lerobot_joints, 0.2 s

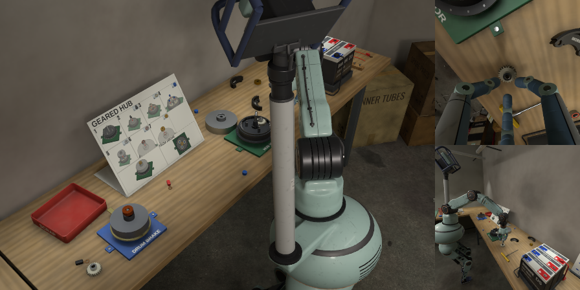R joints 45 52 67 7 56 1, 428 -454 73, -1 1 -100, 65 -76 -1, 30, tips 0 -23 146, 20 12 147, -20 11 147. Torso joints 278. Base. Camera -510 840 1133, 57 -53 -63, -69 -73 -1
{"j1.pos": 45.3, "j2.pos": 52.5, "j3.pos": 66.8, "j4.pos": 6.7, "j5.pos": 55.9, "j6.pos": 0.7, "grip.pos": 21, "thumb_x.pos": 0.0, "thumb_y.pos": -23.1, "thumb_z.pos": 146.3, "index_x.pos": 20.0, "index_y.pos": 11.9, "index_z.pos": 146.6, "middle_x.pos": -19.6, "middle_y.pos": 11.5, "middle_z.pos": 146.6, "t1.pos": 277.7, "forward.pos": 0.0, "left.pos": 0.0, "turn_left.pos": 0.0}

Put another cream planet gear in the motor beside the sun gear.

{"j1.pos": 45.2, "j2.pos": 53.5, "j3.pos": 66.7, "j4.pos": 6.7, "j5.pos": 54.9, "j6.pos": 0.7, "grip.pos": 21, "thumb_x.pos": 0.0, "thumb_y.pos": -23.3, "thumb_z.pos": 146.3, "index_x.pos": 19.6, "index_y.pos": 11.2, "index_z.pos": 146.9, "middle_x.pos": -19.5, "middle_y.pos": 11.3, "middle_z.pos": 146.8, "t1.pos": 277.7, "forward.pos": 0.1, "left.pos": -0.1, "turn_left.pos": 0.0}
